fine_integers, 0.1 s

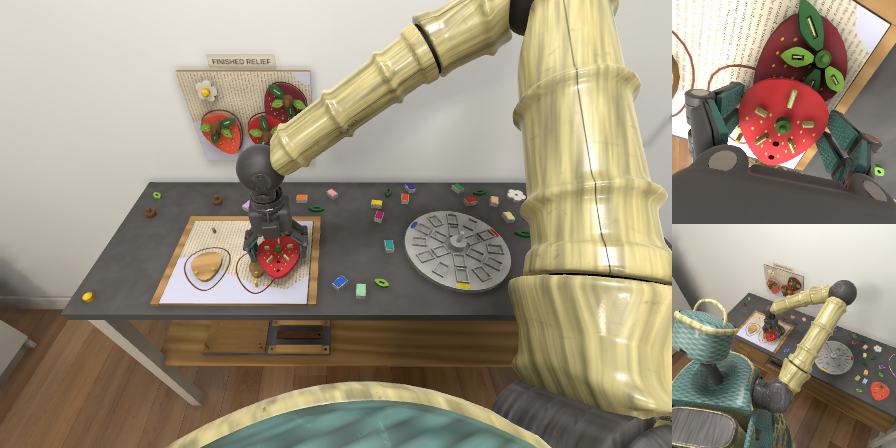R 598 -78 50, 0 -1 -100, -28 -96 1, 99. Base. Head -22 46. Camera 125 -31 611, 64 -26 -72, -37 -93 0
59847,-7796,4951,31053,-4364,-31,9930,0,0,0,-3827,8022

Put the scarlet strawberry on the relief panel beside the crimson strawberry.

59901,-7199,4929,31051,-4365,-32,8957,-2,1,-2,-3814,8022
